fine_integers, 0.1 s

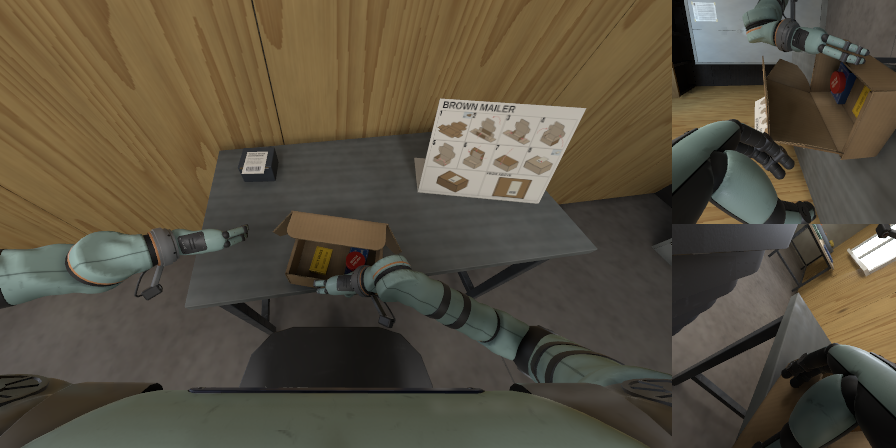R 275 0 849, 21 6 -98, 6 100 7, 77, tips 13 -6 104, 18 84 105, 4 84 105. L 351 226 1005, 70 -12 -71, -4 98 -21, 34, tips 13 -16 104, 18 -63 105, 4 -63 106. Base. Head 0 53. Camera 98 2 1425, 55 0 -83, 0 -100 0
27470,20,84946,972,29334,934,7748,1342,-564,10445,1802,8444,10532,355,8443,10516,35112,22636,100539,-1459,23622,-2301,3375,1278,-1636,10426,1781,-6273,10540,377,-6269,10560,0,0,0,13,9200

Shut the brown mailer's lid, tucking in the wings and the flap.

28969,-394,85001,454,29280,977,7767,1285,-570,10440,1802,8459,10528,357,8457,10515,35113,22635,100532,-1453,23620,-2293,3384,1305,-1649,10453,1778,-6216,10583,378,-6271,10565,0,-7,0,-3,9200
